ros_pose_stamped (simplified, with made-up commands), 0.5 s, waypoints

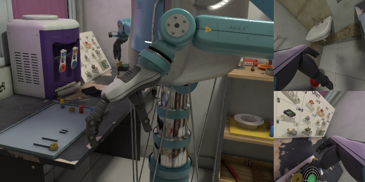R -47 -680 861, 0 0 -100, -12 -99 0, 30, tips 15 24 125, 24 70 126, 6 70 126. L 350 340 921, 0 0 -100, -100 0 0, 96, tips 15 12 123, 21 -106 124, 4 -106 125. Base. Camera 533 787 1163, -41 -86 -31, -90 43 2
right_pose: {position: {x: -0.0471, y: -0.6802, z: 0.8613}, orientation: {x: -0.998, y: 0.062, z: 0.002, w: 0.002}}
right_gripper: {position: 0.0304}
right_thumb: {thumb_x: 0.0147, thumb_y: 0.0244, thumb_z: 0.1246}
right_index: {index_x: 0.0241, index_y: 0.0696, index_z: 0.1256}
right_middle: {middle_x: 0.0062, middle_y: 0.0698, middle_z: 0.1255}
left_pose: {position: {x: 0.3504, y: 0.3400, z: 0.9213}, orientation: {x: -0.707, y: 0.707, z: 0.000, w: 0.000}}
left_gripper: {position: 0.0960}
left_thumb: {thumb_x: 0.0152, thumb_y: 0.0120, thumb_z: 0.1231}
left_index: {index_x: 0.0212, index_y: -0.1056, index_z: 0.1242}
left_middle: {middle_x: 0.0041, middle_y: -0.1062, middle_z: 0.1253}
base: {forward: 0.0000, left: 0.0000, turn_left: 0.000}

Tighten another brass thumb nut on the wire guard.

right_pose: {position: {x: -0.0590, y: -0.6727, z: 0.8616}, orientation: {x: -0.998, y: 0.062, z: 0.002, w: 0.001}}
right_gripper: {position: 0.0306}
right_thumb: {thumb_x: 0.0148, thumb_y: 0.0242, thumb_z: 0.1246}
right_index: {index_x: 0.0241, index_y: 0.0695, index_z: 0.1256}
right_middle: {middle_x: 0.0062, middle_y: 0.0699, middle_z: 0.1255}
left_pose: {position: {x: 0.3503, y: 0.3400, z: 0.9213}, orientation: {x: -0.707, y: 0.707, z: 0.000, w: 0.000}}
base: {forward: -0.0001, left: -0.0001, turn_left: 0.000}
